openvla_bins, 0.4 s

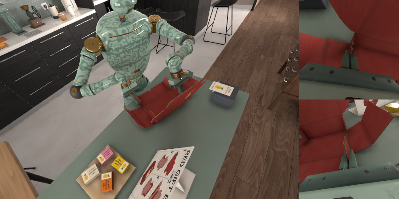R -68 17 843, 59 80 -15, -79 52 -31, 2. L 200 -37 824, 35 80 49, -78 54 -32, 2. Base. Camera 674, -12 -64 -76

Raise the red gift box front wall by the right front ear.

131 129 123 158 108 140 8 128 128 128 128 128 128 8 128 128 128
